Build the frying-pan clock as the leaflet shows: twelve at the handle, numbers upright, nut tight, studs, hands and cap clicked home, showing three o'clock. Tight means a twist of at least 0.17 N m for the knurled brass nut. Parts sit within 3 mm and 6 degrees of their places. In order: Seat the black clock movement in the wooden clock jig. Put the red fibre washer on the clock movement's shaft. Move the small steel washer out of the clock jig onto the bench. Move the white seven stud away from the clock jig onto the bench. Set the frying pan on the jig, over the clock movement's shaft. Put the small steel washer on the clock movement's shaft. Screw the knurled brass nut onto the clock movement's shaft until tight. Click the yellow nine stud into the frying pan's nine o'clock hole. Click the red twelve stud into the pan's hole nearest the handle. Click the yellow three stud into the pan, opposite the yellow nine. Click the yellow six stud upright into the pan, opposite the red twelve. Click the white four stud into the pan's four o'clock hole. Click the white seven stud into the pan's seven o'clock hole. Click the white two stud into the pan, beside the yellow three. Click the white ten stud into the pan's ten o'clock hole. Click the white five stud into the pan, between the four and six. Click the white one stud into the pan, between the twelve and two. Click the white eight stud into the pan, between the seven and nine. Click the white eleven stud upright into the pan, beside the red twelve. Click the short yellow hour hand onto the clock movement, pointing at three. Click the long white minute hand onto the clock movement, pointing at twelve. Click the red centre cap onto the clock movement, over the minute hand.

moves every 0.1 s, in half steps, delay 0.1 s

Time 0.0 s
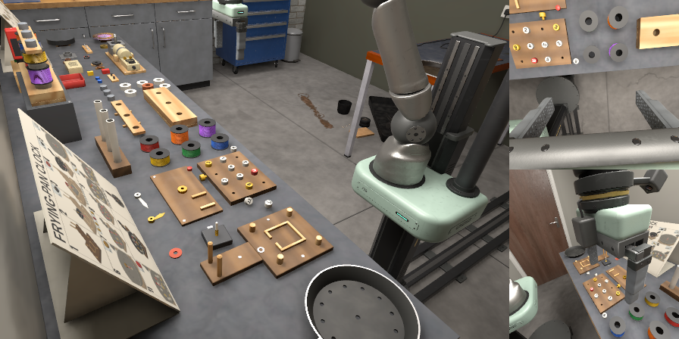C535 R488576501500600500446500584110e575525479

hold
R503502493
R509504485
R518508466
R527516446
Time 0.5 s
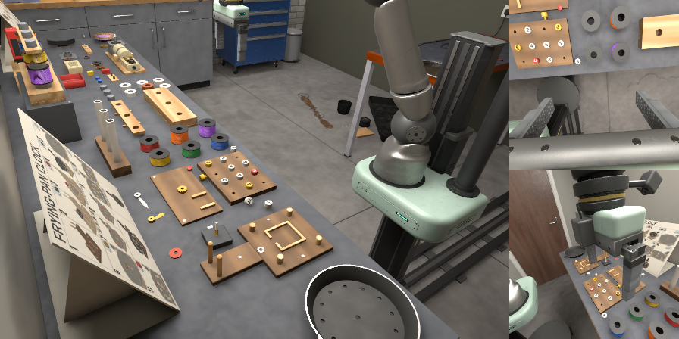C535 R490577497500600500446500584110e578523477

R535522426
R544524414
R548526406
R547526404
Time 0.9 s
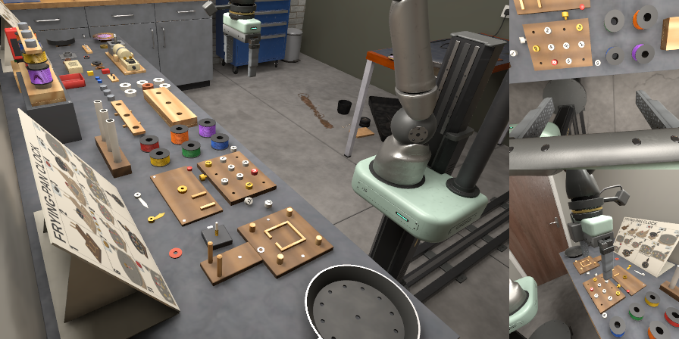C535 R498582481500600500446500584110e586520473

R544524414
R540522426
R527516444
R517510465
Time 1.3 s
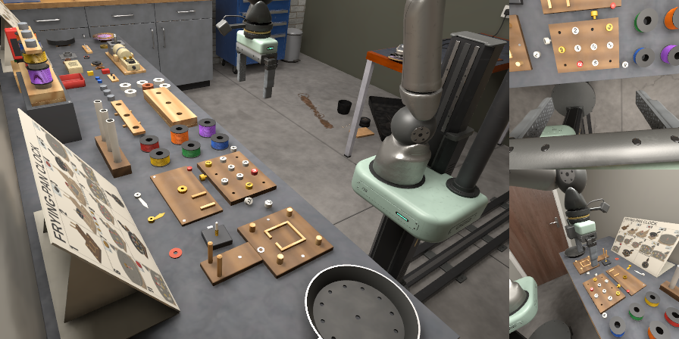C535 R507587463500600500446500584110e595517469

R509506482
hold
hold
hold
R500500500
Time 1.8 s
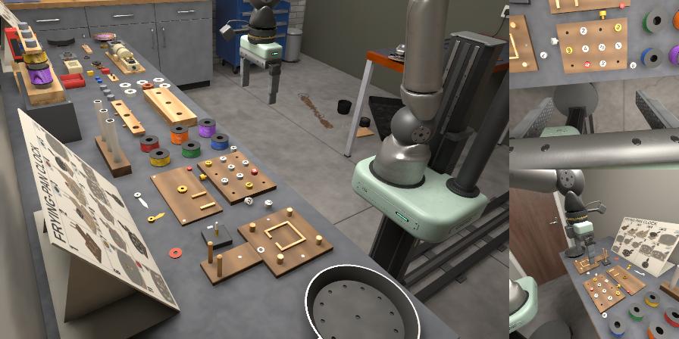C535 R508588459500600500446500584110e597516468

R501500497500502500500
R501500487
R504500473
R507500450
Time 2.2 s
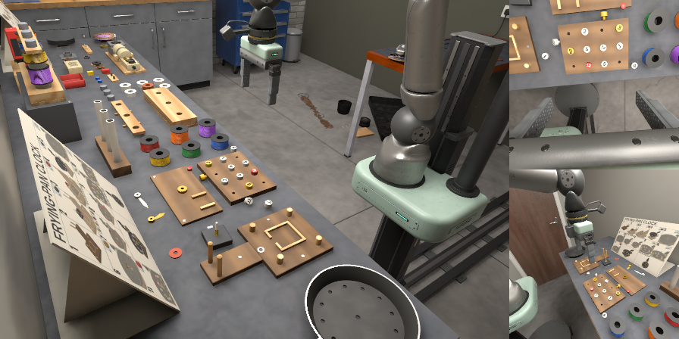C535 R508588457500600500446500584110e597516468

R511500426
R513500407
R515500399
R514500405
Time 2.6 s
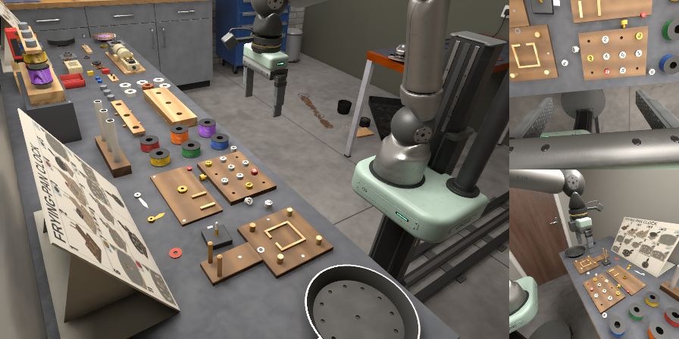C535 R511588440500600500446500584110e597516465

R510500421
R508500447
R503500469
R501500487
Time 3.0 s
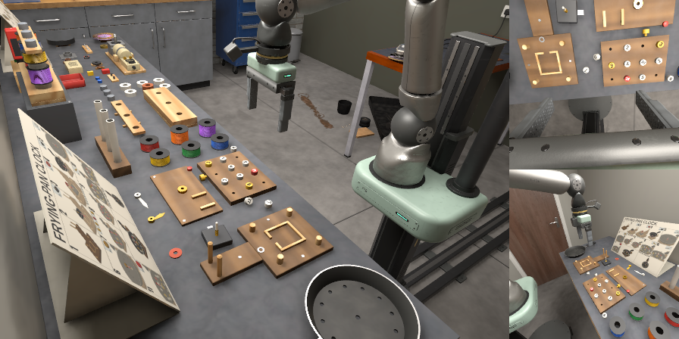C535 R513588424500600501446500584110e594517461

hold
R500500500
hold
R499502498498502501500
R496502493498510501500
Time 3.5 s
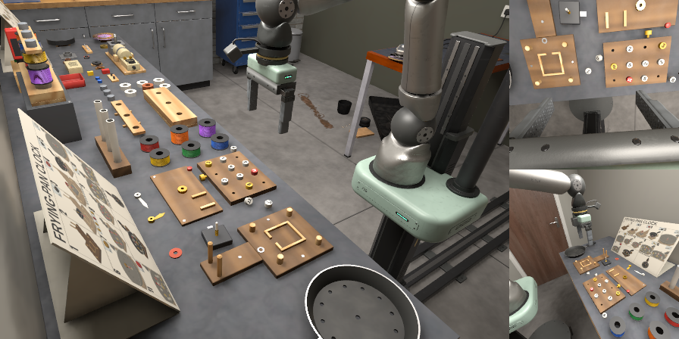C535 R513588424500600500447500585110e594517461

R491506487500522500460
R480524473501540497500
R469540461499558498500
R464554452500572500500
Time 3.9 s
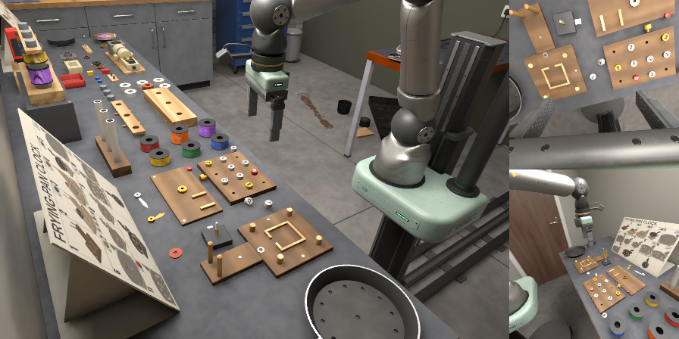C535 R508593418501600500474500597110e588519458

R462558450500576500500
R461560449500578500500
R460562447498580501500
R461562449498578501500
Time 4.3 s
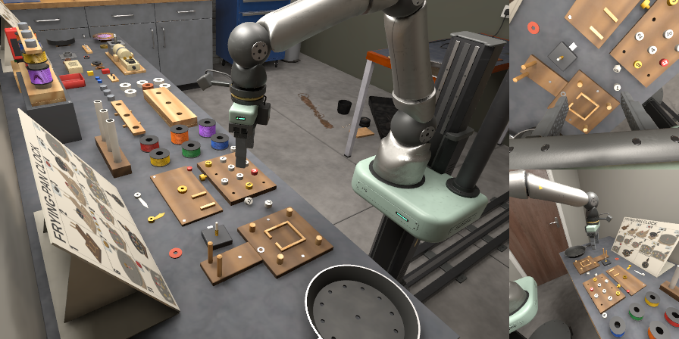C535 R500607407501600500534500594070e576526449

R461562449500578500500
R461568449500578500500
R465574451501572502500e456546455
R473574463499556503500
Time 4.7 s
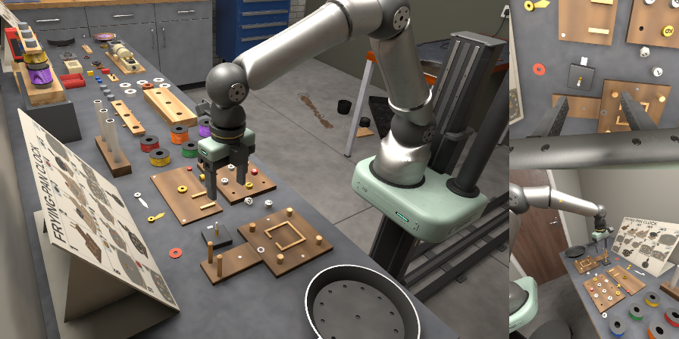C535 R491622395501600500580499560070e566536438

R482570476498538501500
R490550488498518501500
R495530496498506501500
R500512500
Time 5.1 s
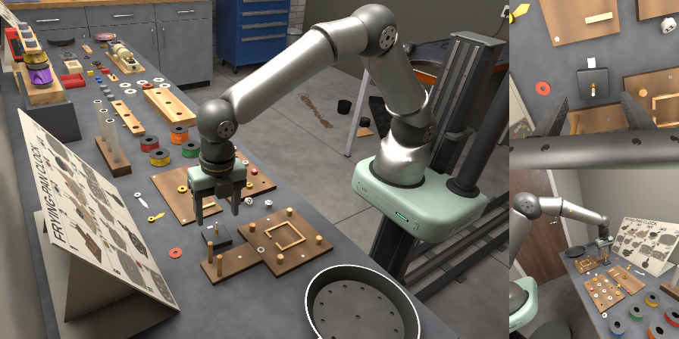C535 R488634392500600499590500544070e561541434

R500504500500500500500
hold
hold
R500512500
R500526500
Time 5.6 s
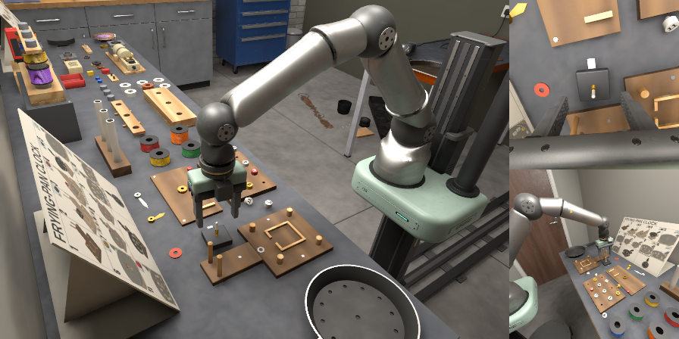C535 R488634392500600499590500544070e561542434

R498542501
R499550503501498502500
R499546503
R500532500
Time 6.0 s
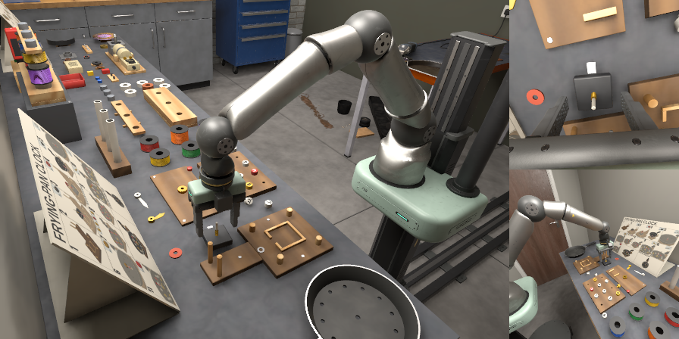C535 R488644392500600500590500545070e559545432

R500516500
R500506500
hold
R500500500502500499460
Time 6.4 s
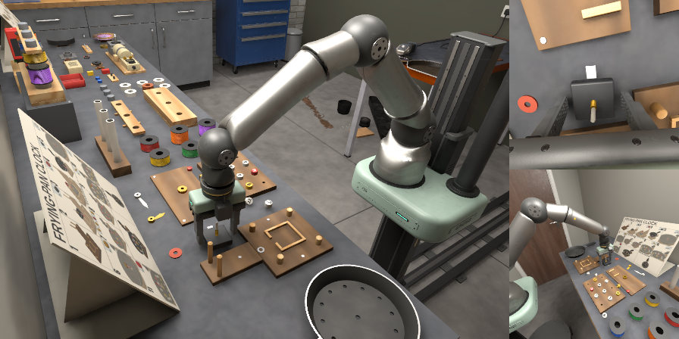C535 R488647392499600500589501545070e558546432

R500500500502500499460
R500500500500500500460
R500500500500500500490
R500498500500500500490
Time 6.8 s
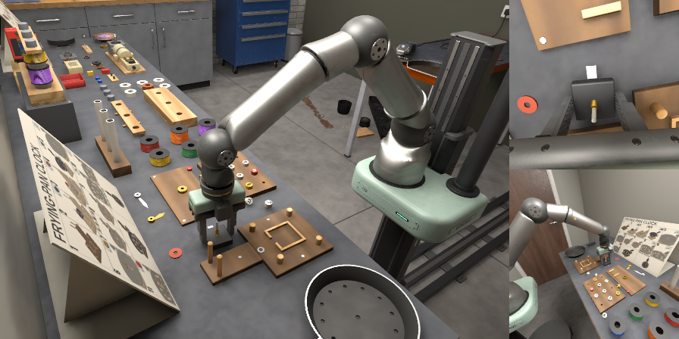C535 R488647392500600500590500545055e558546432

R500488500500500500490
R503474501500496500500
R517460501500480500500
R533452502500460500500
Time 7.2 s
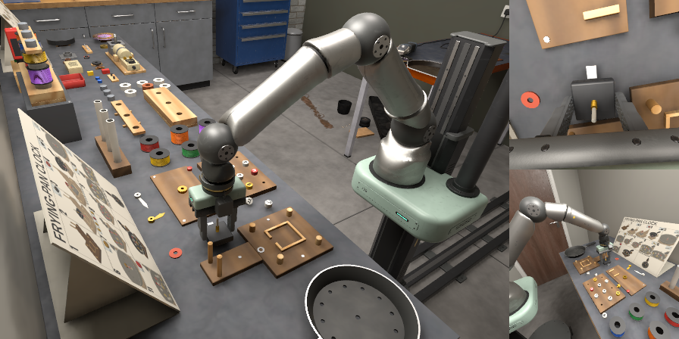C535 R489643392500600500588500548055e559545432

R550462503500438500500
R560480504500424500500
R564494503502420499500
R565498505502420499500
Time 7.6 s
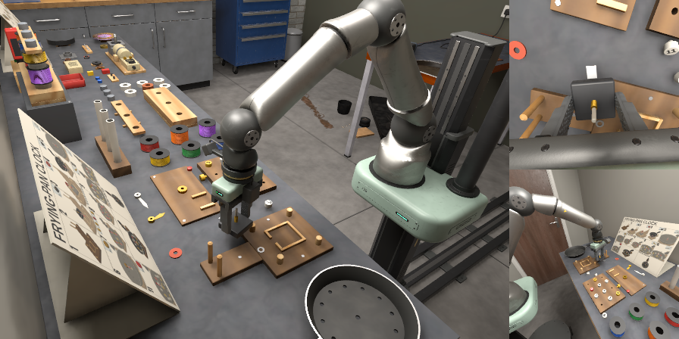C535 R500636393499600500554501584055e566536438

R565502505501420497500
R565502505499420498500
R564502503500420500500
R564502503500420500500
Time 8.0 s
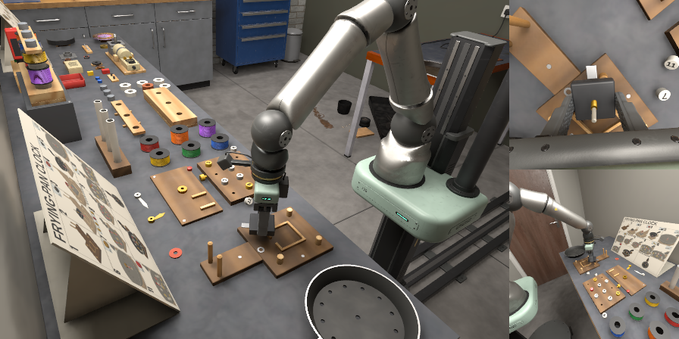C535 R517637394500600500487500599055e573529445

R557506503500428500500
R547512502502442499500e507492517
R527518501502466499500
R508520502500488500500
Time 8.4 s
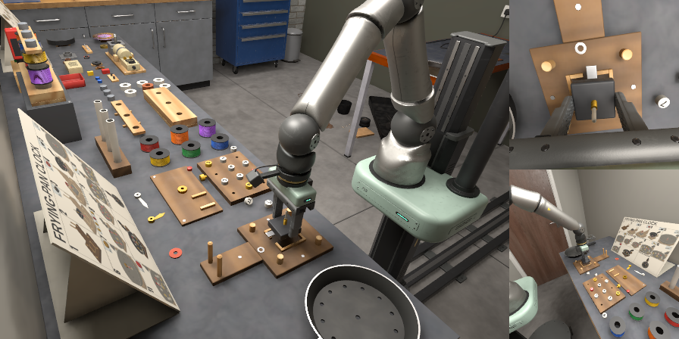C535 R527639394500600500447499585055e576527448

R503512501
hold
R500500500500500500500
hold
R499500498
R498502497
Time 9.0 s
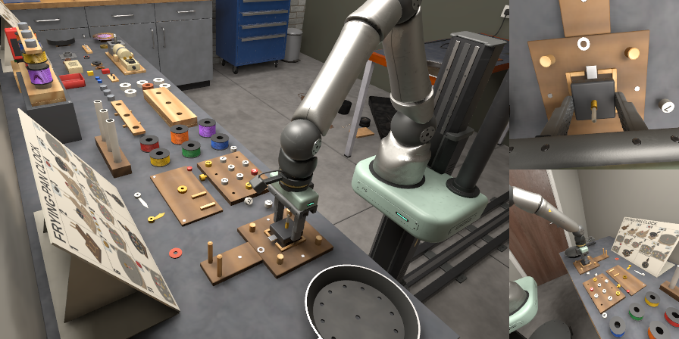C535 R527641394500600500445500584055e575527448

R498504497
hold
R499502498
R500506500
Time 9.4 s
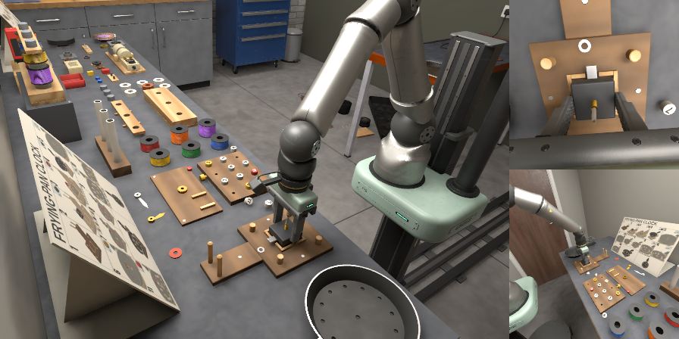C535 R527642394500600500446500584055e574528447

R500510500
R500512500
R500510500
R498506501
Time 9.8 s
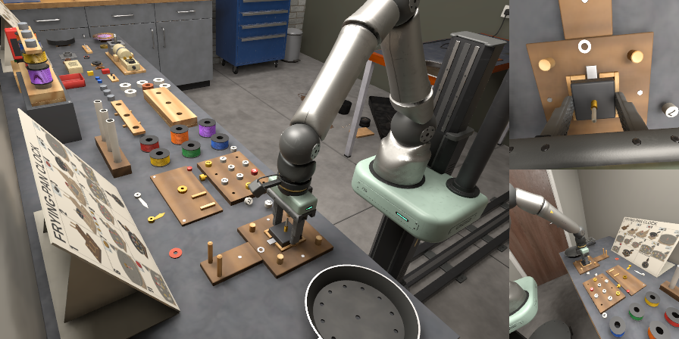C535 R527644394500600500446500584055e573528446

hold
R498502501500500500500
hold
R500500500
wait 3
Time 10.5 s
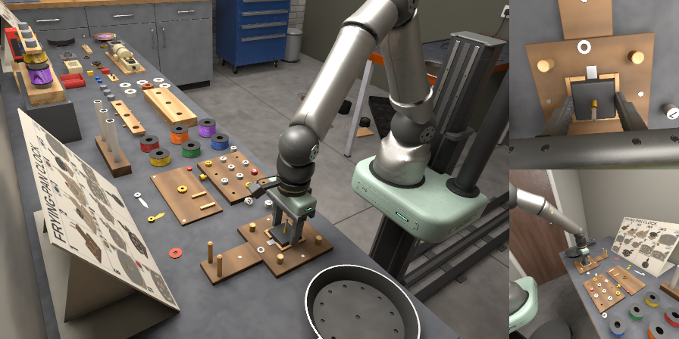C535 R527644394500600500446500584055e573528447

R500500500500500500511
hold
hold
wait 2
R500490500
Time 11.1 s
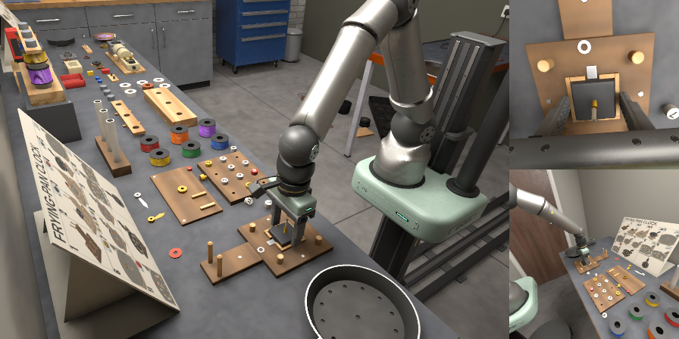C535 R527644394500600500446500584066e573528447

R500476500
R500456500
R500442500
R489448498
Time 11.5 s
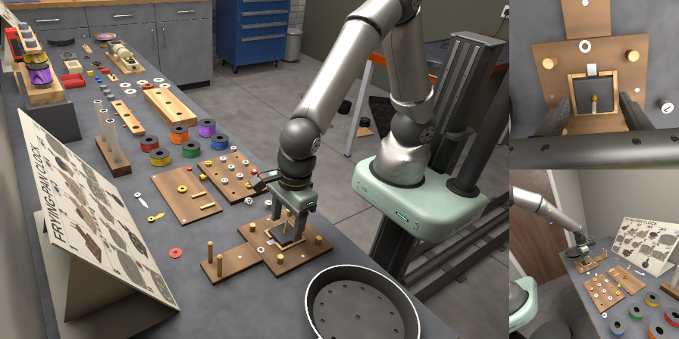C535 R527637394500600500446500584066e577525449

R475468495500500500476
R449484488
R419490482
R395494476
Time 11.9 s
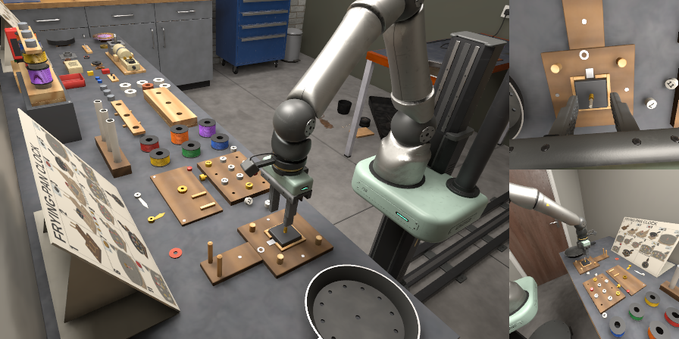C535 R518630392500600500446500584042e572529448

R384496474
R381498473
R381498473
R381504473500500500500
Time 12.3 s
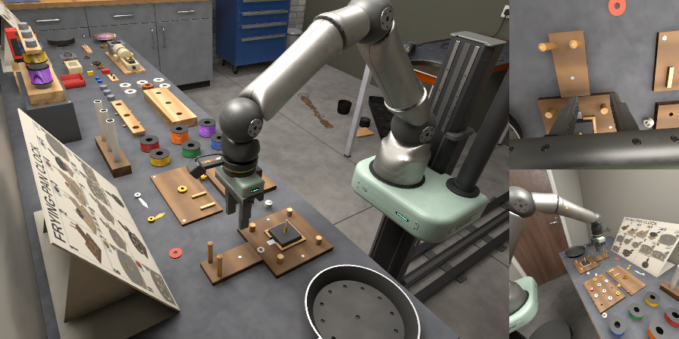C535 R492629386500600500446500584042e555543441

R387510474
R408532477
R434558484
R463560491
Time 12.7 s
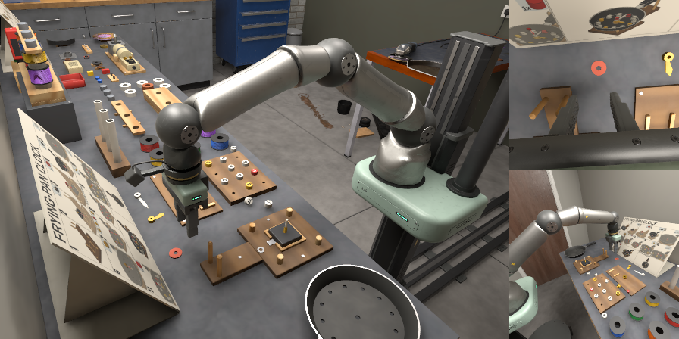C535 R470634381501600500446500584042e542566432

R485544496
R499522498
hold
hold
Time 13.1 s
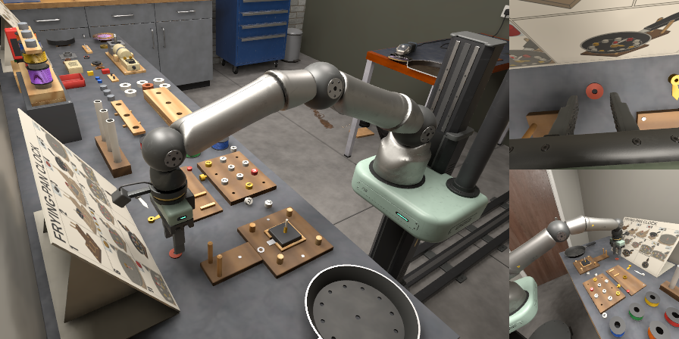C535 R467642381501600500446500584042e540570431

R497502499500508500492
R497504499500518500500
R500508500500528500500
R499512503500534500500
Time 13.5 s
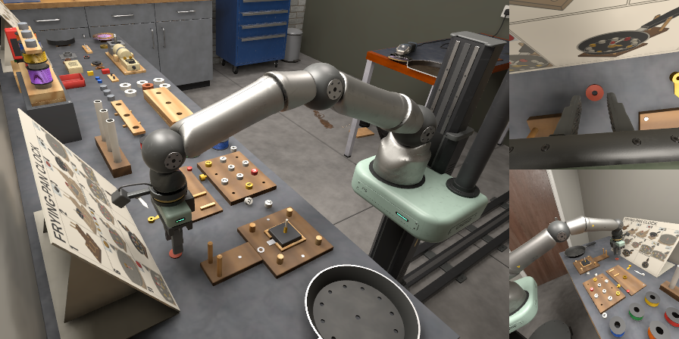C535 R467643381500600500454500589034e540570431

R498520501500526500500
R500526500498512501500
R500526500498504501500
R500520500
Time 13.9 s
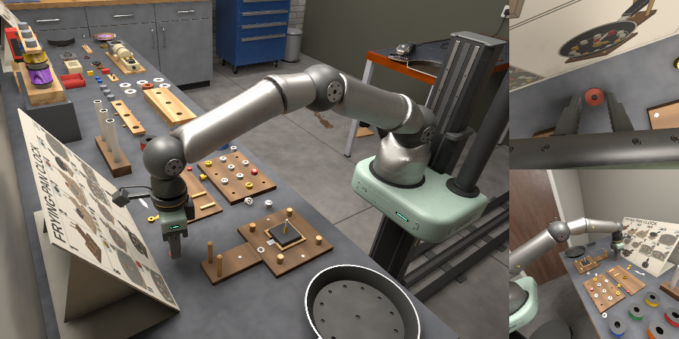C535 R467647381500600499468501595034e540571431

R500512500
R500504500
hold
R500502500500500500497
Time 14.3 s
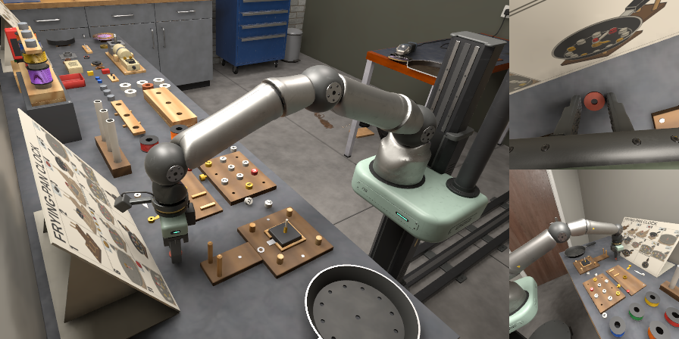C535 R467650381500600499469501595034e540571431

hold
R500502500500500500494
hold
R500502500500500500495
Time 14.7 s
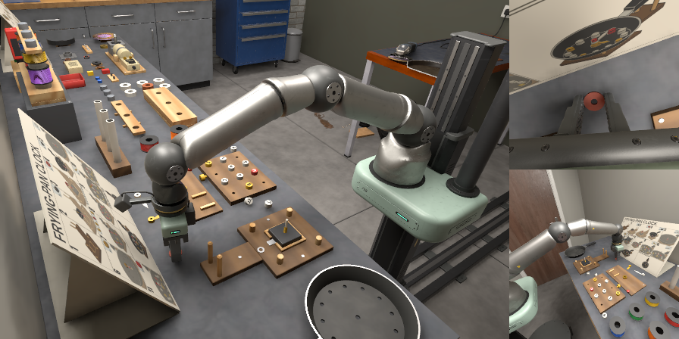C535 R466650381500600500469500595027e540571431

hold
R501500497
R501490497
R503476501500500500490
R518456505
R537444509e524436522
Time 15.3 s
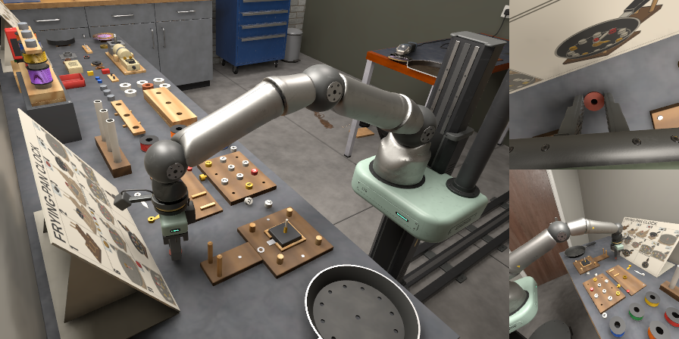C535 R467646381500600500469500595027e542567431

R568448515e541410533
R594466522e556398537
R608476525
R609482526
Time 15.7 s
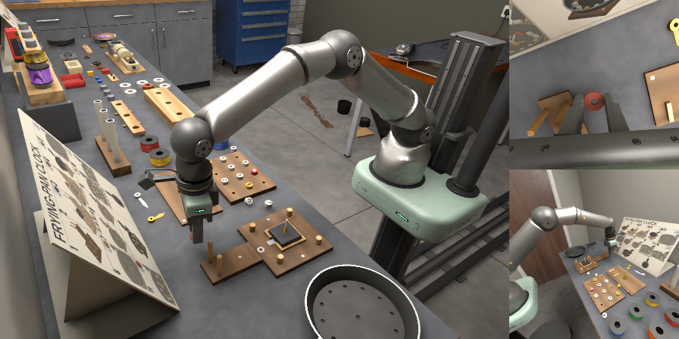C535 R481637384499600499469500595027e550551437

R609484524
R609484524
R608486525
R602486524
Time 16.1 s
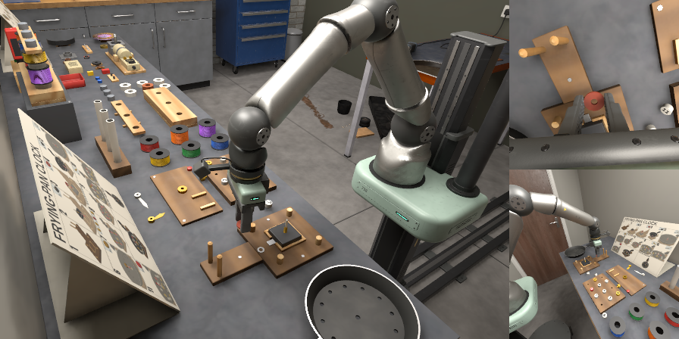C535 R508633390499600499469500595027e570530445

R586490518
R565494515
R539502508
R518506502
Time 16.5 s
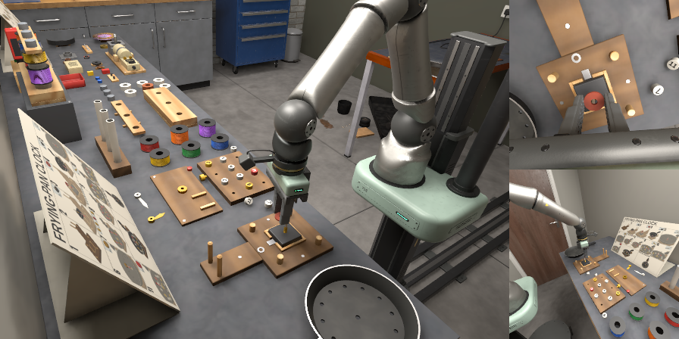C535 R524631393499600500469500595027e579525448

hold
hold
hold
R500502500
R500506500
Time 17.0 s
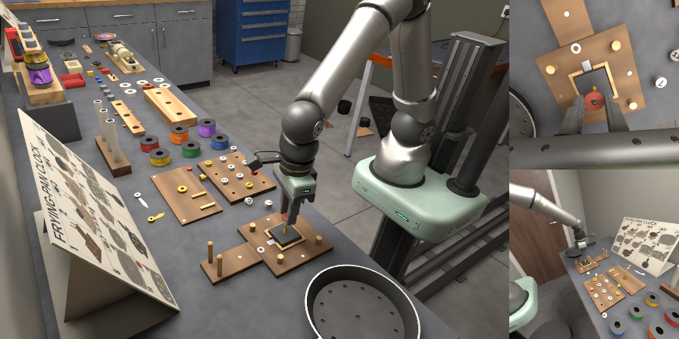C535 R527632394500600500469500595027e580524448

R500516500501500502500
R500524500
R500530500
R499534498
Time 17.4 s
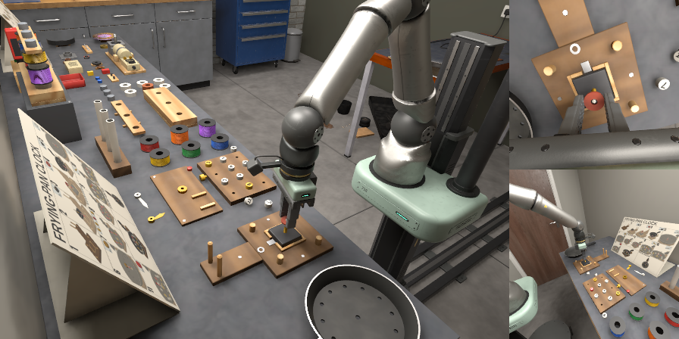C535 R527636394499600500469500595027e578525447

R499532498
R500528500
hold
R500504500
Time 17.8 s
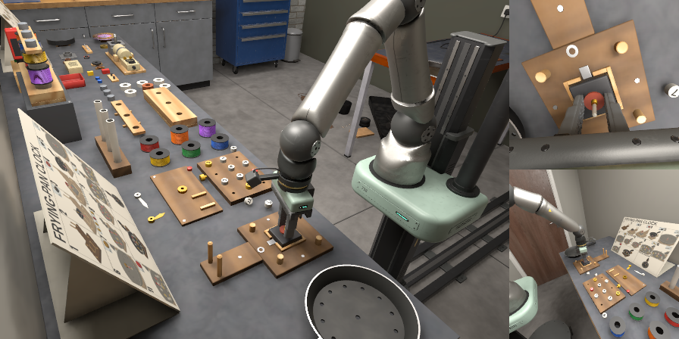C535 R527642394499600500469500595027e576527445

hold
hold
R500500500500500500510
R500500500500500500504
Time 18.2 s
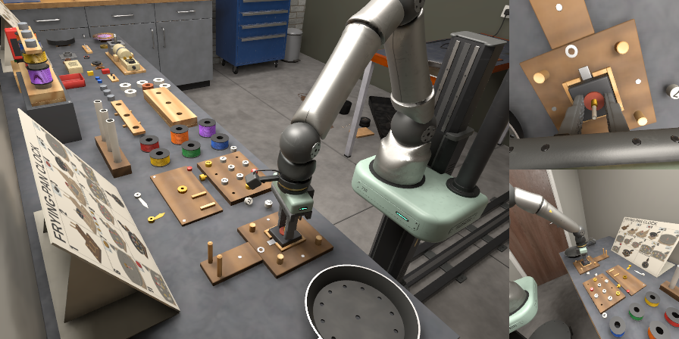C535 R527642394499600500469500595028e575527445

R500500500500500500497
hold
R500498500
R500490500
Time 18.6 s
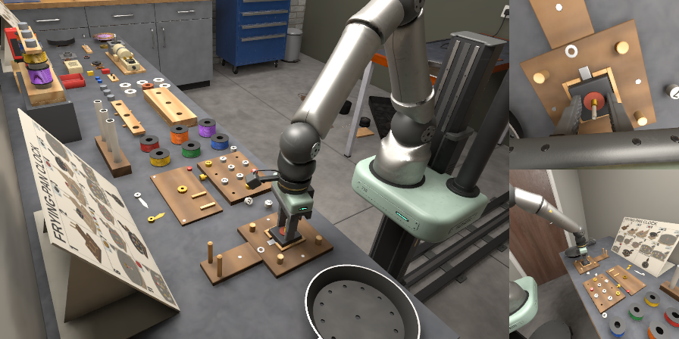C535 R527642394499600500469500595034e576527445

R498480497500500500496
R484482487
R470490477
R466498474
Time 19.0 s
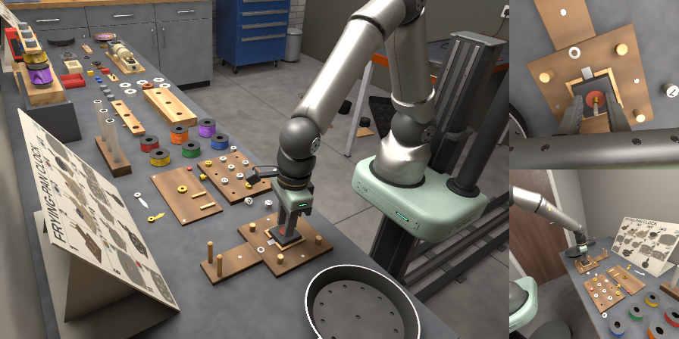C535 R524639392499600500469500595030e574528444

R471502478
R467506476
R463510474e465528487
R470512477499500498500e469526489
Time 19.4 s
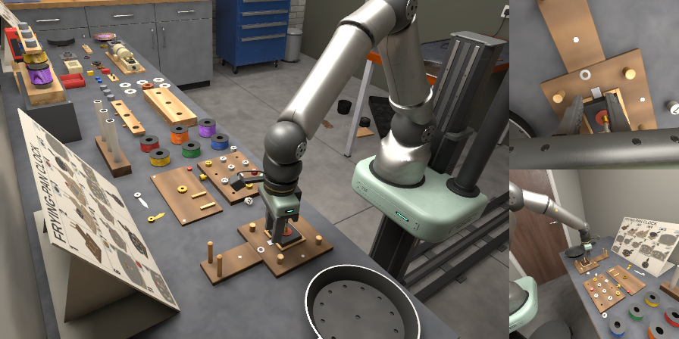C535 R517640386499600500469499595030e568533441

R478512485
R490508492
R496504498
hold
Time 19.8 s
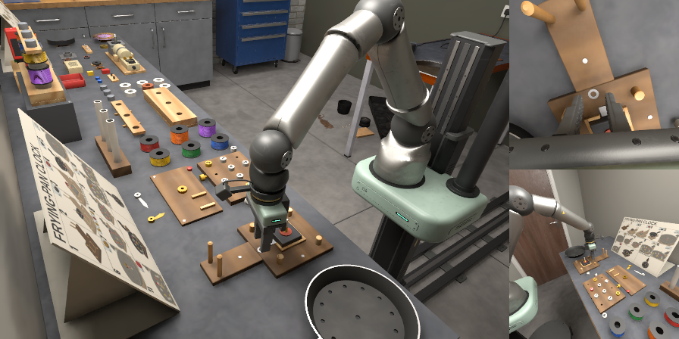C535 R513642383500600500469500595030e565536440

hold
R500508500501500502492
R499518498
R501522497
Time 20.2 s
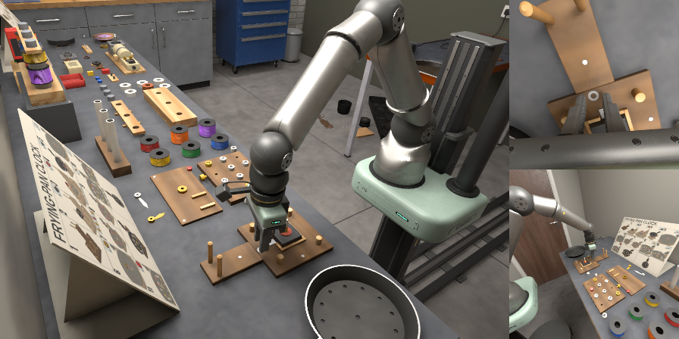C535 R513644383499600500469500595022e565536439

R500520500
R500514500
hold
R500502500500500500497
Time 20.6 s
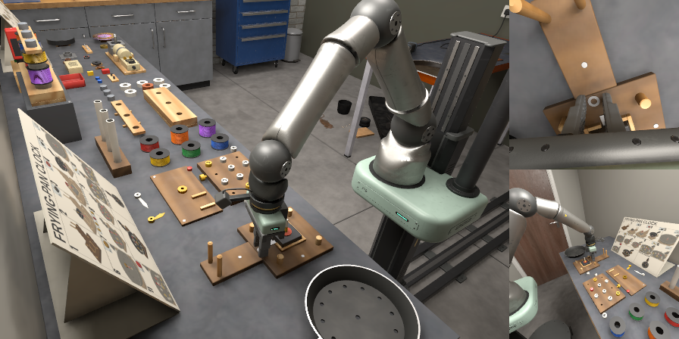C535 R513647383499600500469500595021e564537438

hold
R500502500500500500496
hold
R500502500500500500495
